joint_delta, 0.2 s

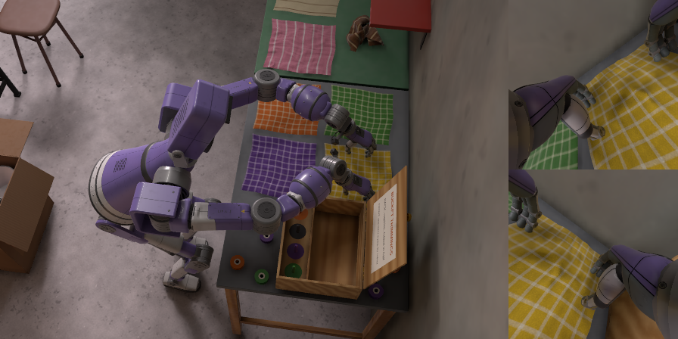R joints 124 -1 -92 52 58 -66 61, 705 72 812, 0 0 -100, 100 0 0, 52, tips 15 13 124, 21 81 125, 4 81 125, -12 81 122. L joints 112 42 -71 75 58 -64 34, 704 247 810, 0 0 -100, -100 0 0, 52, tips 15 -13 124, 21 -81 125, 4 -80 125, -12 -81 122. Torso joints 267. Base. Camera 480 -864 2583, -8 49 -87, 99 14 -1

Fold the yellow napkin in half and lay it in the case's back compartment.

R499500500500498501501501t500500500i500500500m500500500r500500500 Lt500500500i500500500m500500500r500500500 B500500500
